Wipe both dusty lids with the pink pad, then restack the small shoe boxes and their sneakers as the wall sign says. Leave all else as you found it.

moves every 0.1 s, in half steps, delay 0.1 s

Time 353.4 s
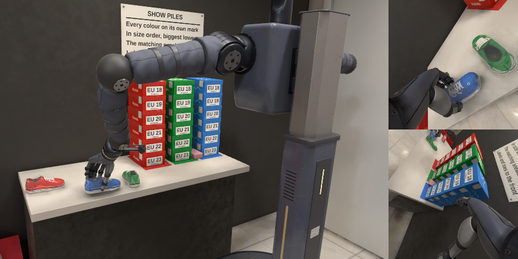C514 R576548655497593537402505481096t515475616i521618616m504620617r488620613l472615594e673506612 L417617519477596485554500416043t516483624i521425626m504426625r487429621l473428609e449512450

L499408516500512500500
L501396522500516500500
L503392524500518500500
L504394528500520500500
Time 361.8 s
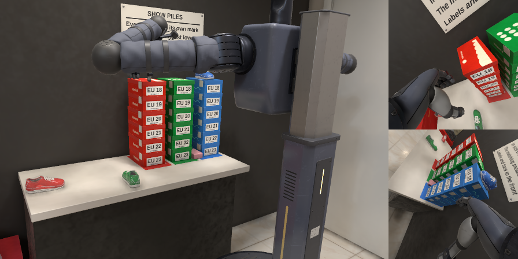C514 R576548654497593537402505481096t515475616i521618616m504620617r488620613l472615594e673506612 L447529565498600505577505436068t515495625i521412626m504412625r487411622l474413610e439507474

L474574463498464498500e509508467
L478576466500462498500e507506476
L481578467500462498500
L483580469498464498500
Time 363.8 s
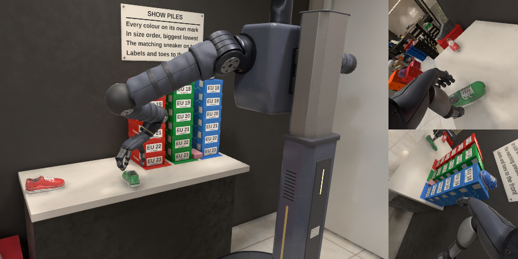C514 R576548655497593537402505481096t515475616i521618616m504620617r488620613l472615594e673506612 L442609542500600500589500546068t515495625i521412626m504412625r487411622l474413610e446536480

L498526500
L496550501500502500500
L496554501
L498544500t500497500i500503500m500504500r500504500l499501500
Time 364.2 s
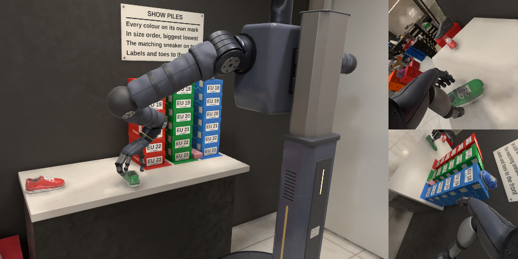C514 R576548655497593537402505481096t515475616i521618616m504620617r488620613l472615594e673506612 L441619542500600500589500545068t515495625i521412626m504412625r487411622l474413610e448539481

L500530500i500504500l499501500
L500520500t500497500r500504500l499500499
L500510500t500499500i500500499l499497499
Lt501494500i500502500m500502500
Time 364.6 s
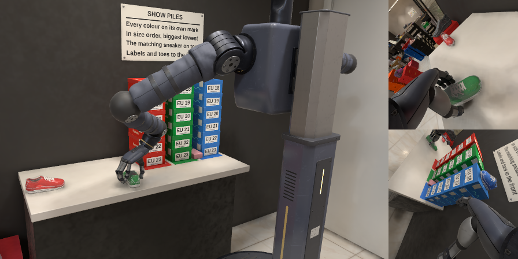C514 R576548655497593537402505481096t515475616i521618616m504620617r488620613l472615594e673506612 L441623542500600500589500545061t515492625i521416625m504416625r488415622l474417611e449542482

Lt500499500i500501500m500501500
Lt500495499i500504500m500503499r500506500l499503498
Lt500496500i500505500m500505500r500505500l499497498
Lt500496500i500505500m500505500r500505500
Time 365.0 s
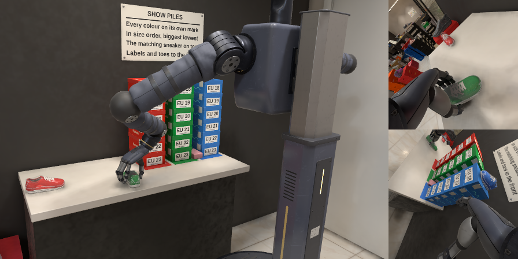C514 R576548655497593537402505481096t515475616i521618616m504620617r488620613l472615594e673506612 L441623542500600500589500545053t515487624i521419625m504419625r488420622l473419610e449542482

Lt500496500i500505500m500505500r500505500l499502499
Lt500496500i500505500m500505500r500505500
Lt500496500i500505500m500505500r500505500l500506500
Lt500501500i500499500m500505500r500505500l500506500
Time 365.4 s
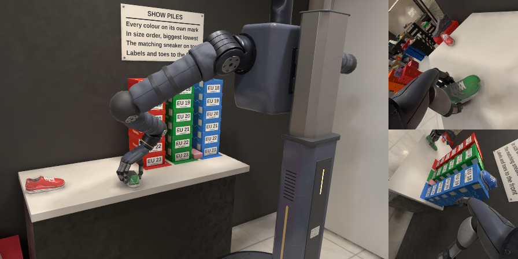C514 R576548655497593537402505481096t515475616i521618616m504620617r488620613l472615594e673506612 L441623542500600500589500545045t515485625i521424626m504425625r488426622l472421609e449542482

Lt500496500i500502500m500500499l500506500
Lt500489498i500504499m500500499r500502500
Lt501483497i500508499m500501499r500502499
Lm500503500
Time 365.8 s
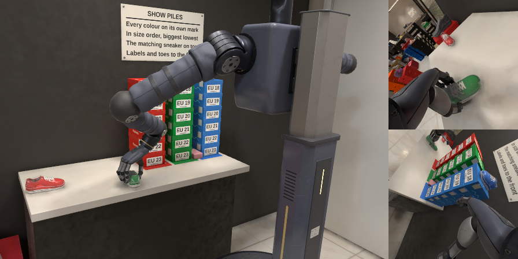C514 R576548655497593537402505481096t515475616i521618616m504620617r488620613l472615594e673506612 L441623542500600500589500545044t516483624i521424625m504425625r487427622l472426609e449542482

Lt500485498i500509499m500505500l500502500
hold
Lt499486498
Lr500502500
L500494500500502500500
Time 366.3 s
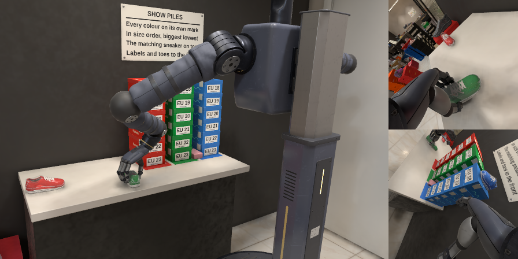C514 R576548655497593537402505481096t515475616i521618616m504620617r488620613l472615594e673506612 L441623542500600500589500545043t516483624i521425626m504425625r487427621l472428609e449542482

L500486498
L496472493500506500500
L493458487500516500500
L490450480500526500500
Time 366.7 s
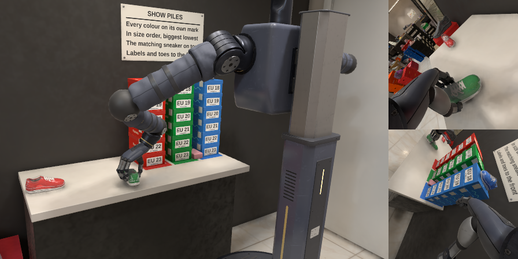C514 R576548655497593537402505481096t515475616i521618616m504620617r488620613l472615594e673506612 L440618541500600500591500541043t515483624i521425626m504425625r487427622l472428609e447538478

L486448472500534500500
L485448470500536500500
L485450470500536500500
L486452474500536500500
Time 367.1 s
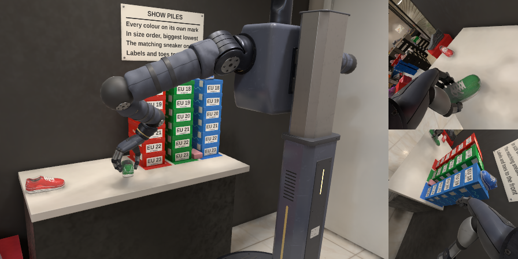C514 R576548654497593537402505481096t515475616i521618616m504620617r488620613l472615594e673506612 L437607535500600500599500517043t515483624i521425626m504425625r487427622l472428609e445525466

L487450476500536498500
L487448478500538500500
L490448480500538500500
L492448483500536500500
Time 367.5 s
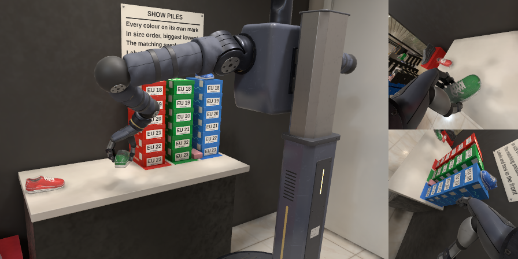C514 R576548655497593537402505481096t515475616i521618616m504620617r488620613l472615594e673506612 L434594529500600500599500484043t515483624i521425626m504425625r487427622l472428609e447511453

L494446489500536500500
L494444493500536500500
L495440497502536500500
L498438502502536500500
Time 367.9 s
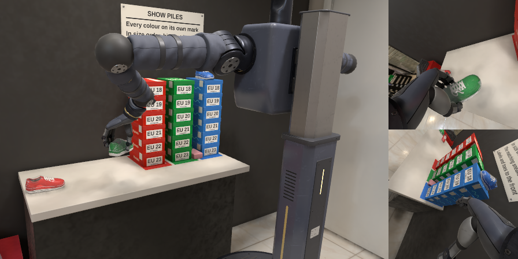C514 R576548655497593537402505481096t515475616i521618616m504620617r488620613l472615594e673506612 L433583528500600500592500461043t515483624i521425626m504425625r487427622l472428609e452498444

L502436508500536500500
L505432515500538500500e525474472
L507428521500538500500e522484477
L510426527500536500500e514486487
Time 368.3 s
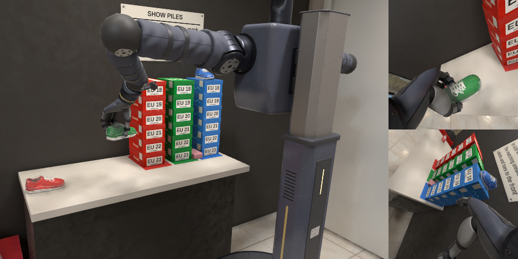C514 R576548655497593537402505481096t515475616i521618616m504620617r488620613l472615594e673506612 L434566531500600500575500434043t515483624i521425626m504425625r487427622l472428609e458491438

L513424534500536498500
L517422543500538498500
L519422551500538500500
L522424557500536500500
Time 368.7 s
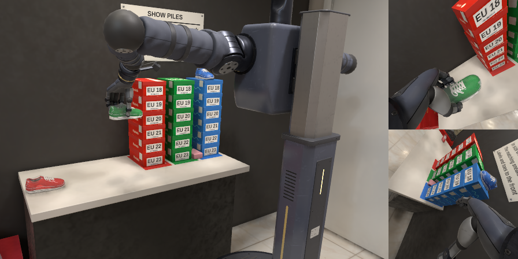C514 R576548654497593537402505481096t515475616i521618616m504620617r488620613l472615594e673506612 L437551539500600500556500417043t515483624i521425626m504425625r487427622l472428609e456492439

L525426560500536500500
L528428565500538500500
L529430569500538500500
L530434573500536500500
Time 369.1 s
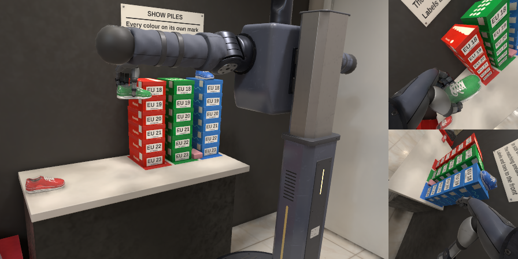C514 R576548654497593537402505481096t515475616i521618616m504620617r488620613l472615594e673506612 L443535553500600500530500405043t515483624i521425626m504425625r487427622l472428609e447502453

L533440577500536500500
L533448579500536500500e465526614
L534454581500536500500
L536460580500536500500t498485497r501503499
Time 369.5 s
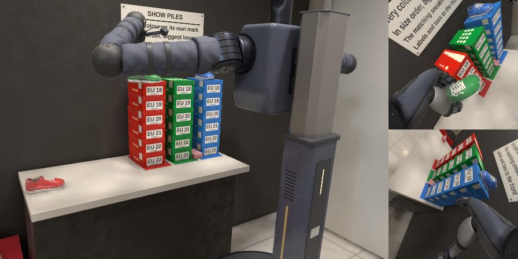C514 R576548655497593537402505481096t515475616i521618616m504620617r488620613l472615594e673506612 L450522570500600500502500400043t515483624i521425626m504425625r487427622l472428609e439509478

L536468580500536500500
L535474578502536500500
L533480579502536500500
L533486579500536500500
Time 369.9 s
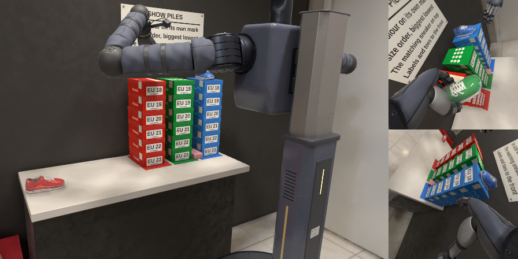C514 R576548655497593537402505481096t515475616i521618616m504620617r488620613l472615594e673506612 L458515588500600500474500403043t514483624i521425626m504425625r488427622l472428609e438509502

L535492578500538500500t500485498m500504499r500502500
L536498580502538500500
L535500578502536500500
L535504576500536502500
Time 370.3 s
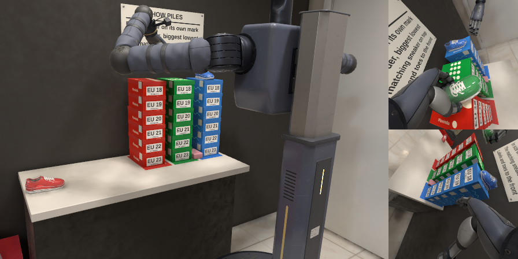C514 R576548655497593537402505481096t515475616i521618616m504620617r488620613l472615594e673506612 L466514606501600500447500415043t514483624i521425626m504425625r488427622l472428609e444508524

L533508579502536502500
L533516579502536500500
L533520577500536500500t501485497
L529524567500530500500
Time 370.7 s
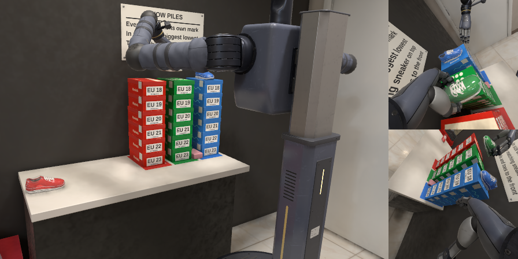C514 R576548655497593537402505481096t515475616i521618616m504620617r488620613l472615594e673506612 L473517623500600500426500433043t514483624i521425626m504425625r488427622l472428609e455504543

L523526548502522502500
L512522528502514502500
hold
hold
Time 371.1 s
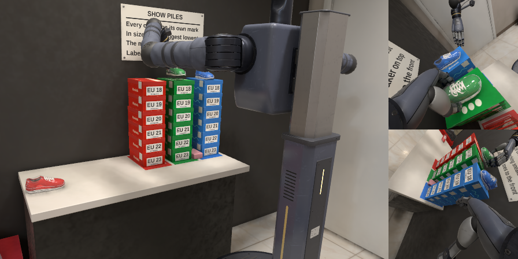C514 R576548655497593537402505481096t515475616i521618616m504620617r488620613l472615594e673506612 L477522633500600500416500445043t515483624i521425626m504425625r488427622l472428609e462503551

hold
hold
L500508500
L500518500t501489499i499506499m500503499
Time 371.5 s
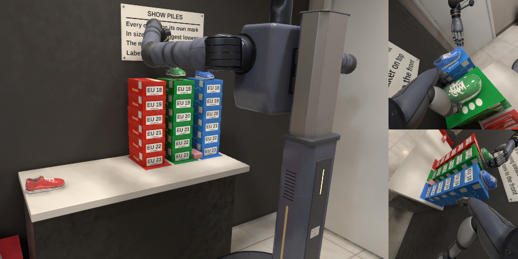C514 R576548655497593537402505481096t515475616i521618616m504620617r488620613l472615594e673506612 L477522633500600500416500445043t515483624i521425626m504425625r488427622l472428609e462503550

L500516500t500496500i500502500m500501500r500501500
L500510500t500501500i500499500m500499500r500499500l500499500
L500506498t500502500i500498500m500497500r500497500l500497500
Lt500503500i500497500m500496500r500496500l500496500
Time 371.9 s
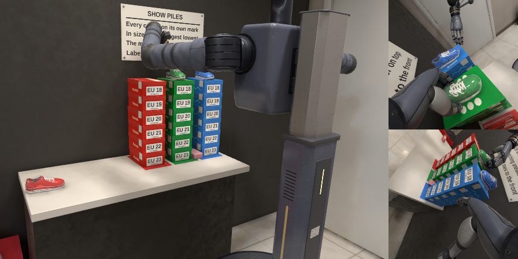C514 R576548655497593537402505481096t515475616i521618616m504620617r488620613l472615594e673506612 L477525633500600500416500445046t515485624i521423626m504424626r488426622l472428609e461505550

L500500500t500504500i500496500m500496500r500495500l500495500
Lt500510500i500489500m500489500r500486500l500484500
Lt500508500r500488500l500487500
hold
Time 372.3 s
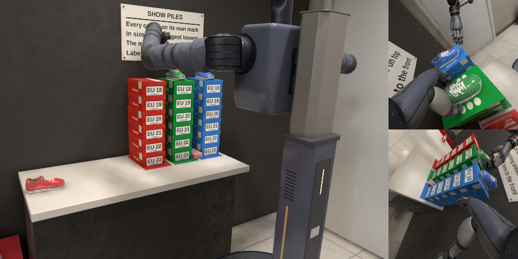C514 R576548655497593537402505481096t515475616i521618616m504620617r488620613l472615594e673506612 L477525633500600500416500445062t515492625i521415626m504416626r487416622l472414610e462505550

Ll500498500
L500482500l500499500
L500456500e503466505
Re502496500 L502428498502496500500l500499500e500454502
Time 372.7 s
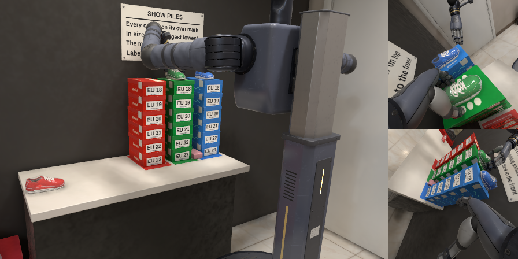C514 R576548655497593537402505481096t515475616i521618616m504620617r488620613l472615594e673506612 L477521633500600500416500445069t515495624i521412626m504412625r487411622l472410609e462502551

L503408493504490499500e500452500
L497412486506484499500e489462486
L488430480508478498500
L466460464510474498500
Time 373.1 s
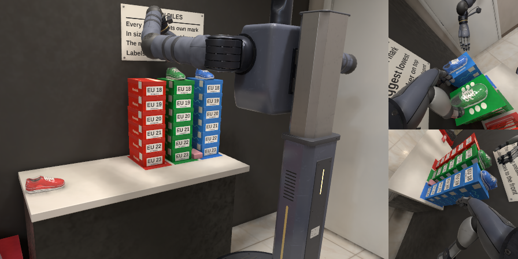C514 R576548655497593537402504481096t515475616i521618616m504620617r488620613l472615594e673506612 L476502631500600505423503436069t515495624i521412626m504412625r487411622l472410609e459494547

L444486447510470500500
L428506434508470500500
L424518430507472503500
L422528433505474503500
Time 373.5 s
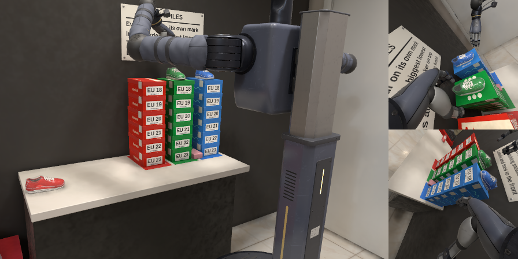C514 R576548655497593537402505481096t515475616i521618616m504620617r488620613l472615594e673506612 L464502619498599511438508422069t515495624i521412626m504412625r487411622l472410609e447501530

L422532433503476503500e463528412
L423536435501478504500e469522415
L423538435501478504500e476520415
L423540435501478504500
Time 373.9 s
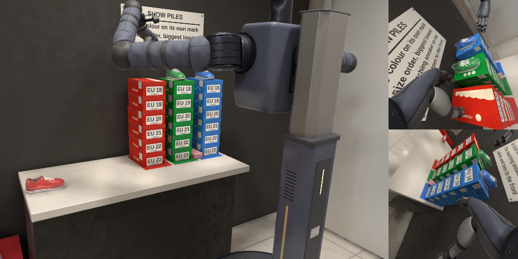C514 R576548654497593537402505481096t515475616i521618616m504620617r488620613l472615594e673506612 L444510603492599512455508411069t515495624i521412626m504412625r487411622l472410609e440507511

L423540437503480505500
L425546436501480504500
L427548436499480504500
L427548438501480504500
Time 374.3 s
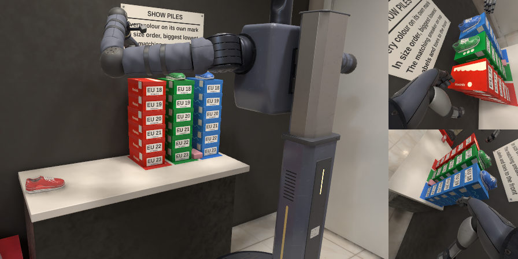C514 R576548655497593537402504481096t515475616i521618616m504620617r488620613l472615594e673506612 L429519590488599512468508406069t515495624i521412626m504412625r487411622l472410609e438511493

L430552439501478504500
L432554439499478504500
L432556439499480504500
L434558439499480504500
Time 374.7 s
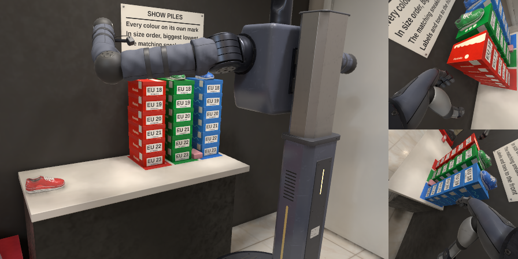C514 R576548654497593537402504481096t515475616i521618616m504620617r488620613l472615594e673506612 L413531576483598510483507402069t515495624i521412626m504412625r487411622l472410609e440514477

L436562440499478504500
L436564442499478504500e512494450
L438566442499480504500e513492454
L440568441498480502500e512492461
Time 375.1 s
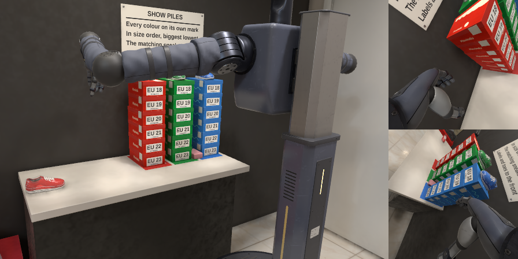C514 R576548654497593537402505481096t515475616i521618616m504620617r488620613l472615594e673506612 L398545563479598506499506400069t515495624i521412626m504412625r487411622l472410609e442513466

L443570443497478503500
L445572444497478503500
L447574446498478502500
L449578445498478502500
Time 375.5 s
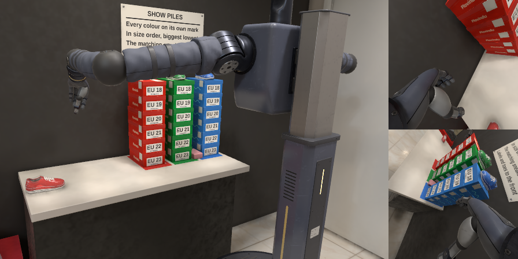C514 R576548655497593537402505481096t515475616i521618616m504620617r488620613l472615594e673506612 L386561550477597501516504401069t515495624i521412626m504412625r487411622l472410609e444513460

L451580445497480503500
L454580447497480503500
L457582450497478503500
L459586452497478503500
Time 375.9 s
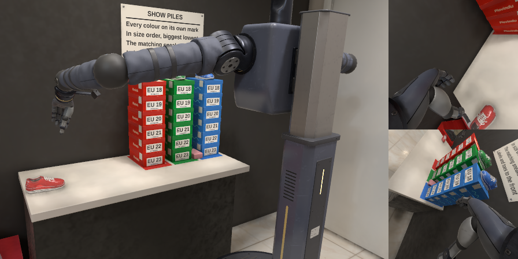C514 R576548654497593537402505481096t515475616i521618616m504620617r488620613l472615594e673506612 L375579537476597495532503405069t515495624i521412626m504412625r487411622l472410609e445516460

L461588451497478503500
L463588453496478501500
L466588454496480501500
L473576461498482502500
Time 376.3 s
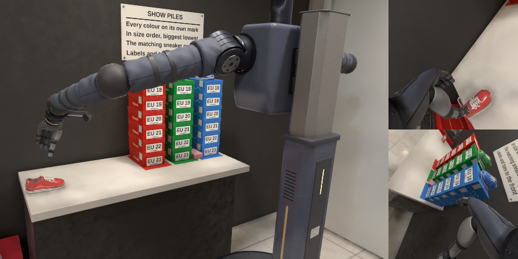C514 R576548654497593537402505481096t515475616i521618616m504620617r488620613l472615594e673506612 L366598526477596488547501412069t515495624i521412626m504412625r487411622l472410609e446525465

L484558471498486500500
L490532484498492500500
L497512495
hold
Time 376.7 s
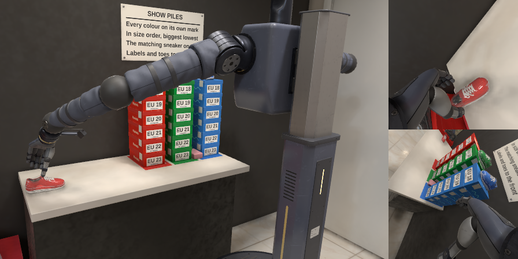C514 R576548655497593537402505481096t515475616i521618616m504620617r488620613l472615594e673506612 L363609521477596485555500416069t515495624i521412626m504412625r487411622l472410609e446530468

hold
L500524502
L501550504
L501556504500498500500
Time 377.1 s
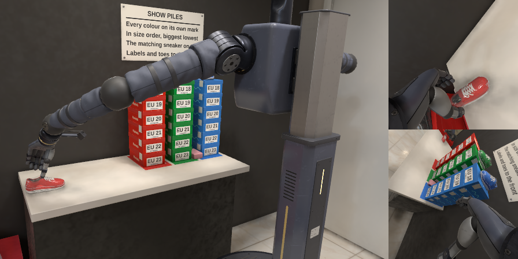C514 R576548654497593537402505481096t515475616i521618616m504620617r488620613l472615594e673506612 L363613521477596485555500416069t515495624i521412626m504412625r487411622l472410609e447533471

L498544500t500496500i500503500m500504500r500503500l500504500
L500530500t500495500i500504500r500504500l500504500
L502520500
Li500501500
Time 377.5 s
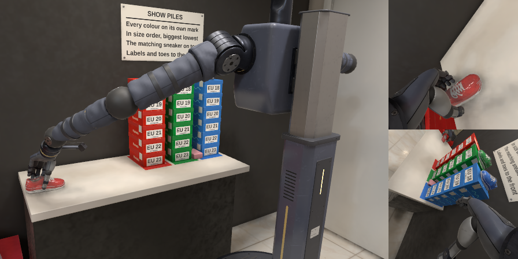C514 R576548655497593537402505481096t515475616i521618616m504620617r488620613l472615594e673506612 L363622521477596485556500417062t515491625i521415626m504415625r488414622l473416611e448539476

Lt500493500i500503500m500503500l499497498
Lt500498500i500501500m500501500
L500500500t500493500i500504500m500503500r500507500l499502498
Lt500496500i500504500m500505500r500505500l499497498
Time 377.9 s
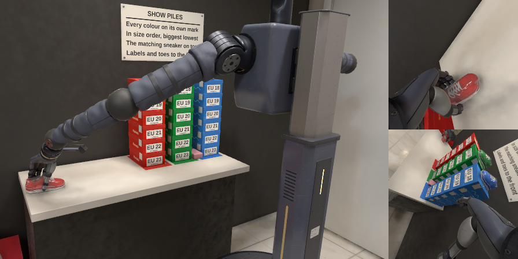C514 R576548655497593537402505481096t515475616i521618616m504620617r488620613l472615594e673506612 L363623521477596485555500417055t515487625i521417626m504417626r488415622l473417611e449539476

Li500504500m500505500r500505500
Lt500496500i500505500m500505500r500505500l500502499
Li500505500m500505500r500505500l500505500
Lt500501500i500506500m500506500r500506500l500506500
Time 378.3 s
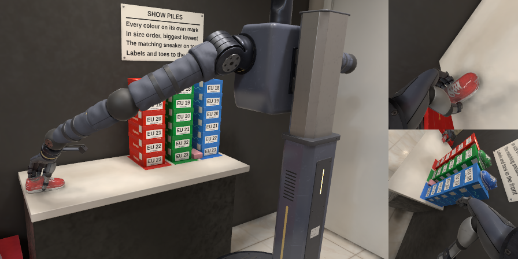C514 R576548655497593537402505481096t515475616i521618616m504620617r488620613l472615594e673506612 L363623521477596485555500417046t515483625i521422626m504423626r488423622l473418609e449539476

Lt500497499i500502499m500501499l500507500
Lt501490498i500503499m500500499
Lt501483497i500504499m500501499
Li500506499r500503499
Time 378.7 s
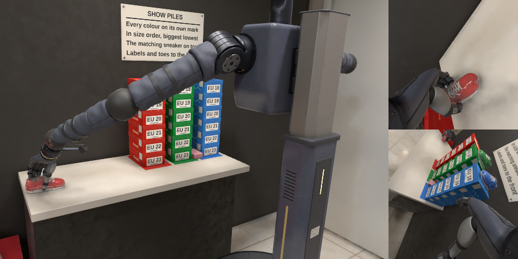C514 R576548655497593537402505481096t515475616i521618616m504620617r488620613l472615594e673506612 L363623521477596485555500417045t516483624i521423625m504424625r487427622l473425609e449539476

Li500508499m500504499r500504499l500501500
Li500509499
hold
Li500508499
hold
L500498500
L500488502500502500500
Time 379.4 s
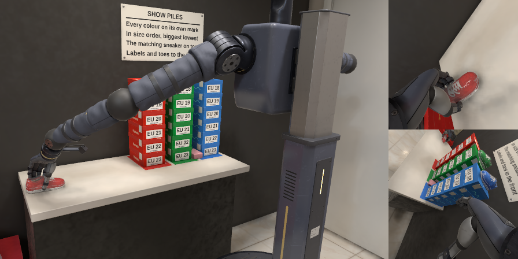C514 R576548655497593537402505481096t515475616i521618616m504620617r488620613l472615594e673506612 L363623521477596485555500417043t516482624i521423625m504424625r487427622l473427609e449539476

L503476505500504500500e492478483
L514458519500510500500e489464470
L528440533500518500500t499486498
L541430546500526500500
